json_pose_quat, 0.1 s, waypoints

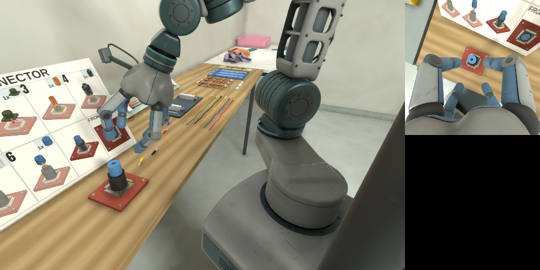R 363 217 163, 22 39 -90, 9 -92 -38, 70, tips 0 -44 157, 44 0 157, 0 44 157, -44 0 157. Base. Camera -52 361 405, 66 -56 -51, -64 -77 1
{"arm": {"position": [0.363, 0.217, 0.163], "rotation": [0.198, -0.973, -0.021, -0.115], "gripper": 0.070, "thumb": [0.000, -0.044, 0.157], "index": [0.044, 0.000, 0.157], "middle": [0.000, 0.044, 0.157], "ring": [-0.044, 0.000, 0.157]}, "base": [0.000, 0.000, 0.000]}

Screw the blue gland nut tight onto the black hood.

{"arm": {"position": [0.362, 0.215, 0.165], "rotation": [0.207, -0.971, -0.021, -0.118], "thumb": [0.000, -0.045, 0.157], "ring": [-0.045, 0.000, 0.157]}, "base": [0.000, 0.000, 0.001]}
